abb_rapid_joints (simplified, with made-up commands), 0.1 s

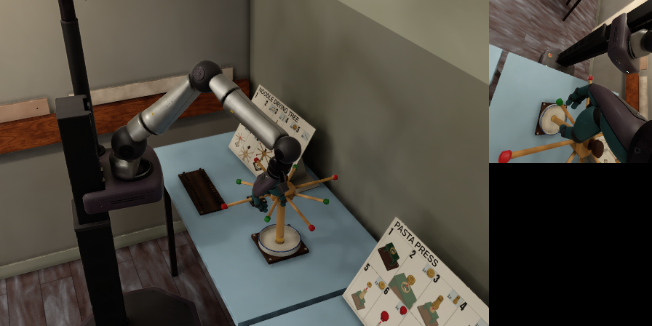R joints 17 48 -44 74 33 93 135, 448 -317 1045, 41 11 -90, -86 39 -34, 42, tips 15 18 124, 24 75 125, 6 75 126, -10 40 66, -22 39 59. Torso joints 741. Base. Camera -45 -1614 2115, 25 80 -55, 95 -30 0
MoveAbsJ [17.4,48.2,-44.2,73.7,32.6,92.9,134.6], v10, fine, tool0;
g_MoveTo 41.8;
Set_thumb [15.1,18.5,124.2];
Set_index [24.1,75.2,125.1];
Set_middle [6.4,75.4,125.6];
Set_ring [-10.0,40.3,65.8];
Set_little [-21.6,39.2,59.2];
Set_torso [740.6];
Set_base [0.0,0.0,0.0];

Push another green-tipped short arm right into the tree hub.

MoveAbsJ [20.4,48.1,-43.8,78.6,37.5,90.7,136.7], v200, fine, tool0;
g_MoveTo 41.6;
Set_thumb [15.2,18.6,124.3];
Set_index [24.1,75.0,125.1];
Set_middle [6.4,75.3,125.6];
Set_ring [-10.1,40.2,65.7];
Set_little [-20.9,39.1,58.4];
